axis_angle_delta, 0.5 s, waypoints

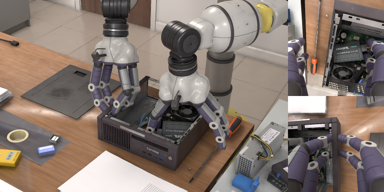R 1000 117 80, 30 22 -93, 11 -97 -20, 10, tips 29 -20 235, 29 15 232, -29 19 232, -29 -7 232. L 938 372 56, -9 10 -99, 29 -95 -13, 202, tips 29 116 235, 29 -115 234, -29 -116 235, -29 116 234. Camera 1924 924 930, -67 -50 -55, -61 79 2

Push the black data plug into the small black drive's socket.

right position: 0.1 0.0 0.0; rotation: 0.92 -0.23 -0.32 1.1; gripper: 0.0; thumb: 0.1 3.1 -1.5; index: 0.1 -3.9 -2.2; middle: 0.1 -3.8 -2.0; ring: 0.1 3.1 -1.7
left position: 0.7 0.6 -0.1; rotation: 0.15 0.07 -0.99 4.9; gripper: 20.1; thumb: 0.1 -0.3 0.1; index: 0.0 0.0 0.0; middle: 0.0 0.0 0.0; ring: 0.0 -0.2 0.1
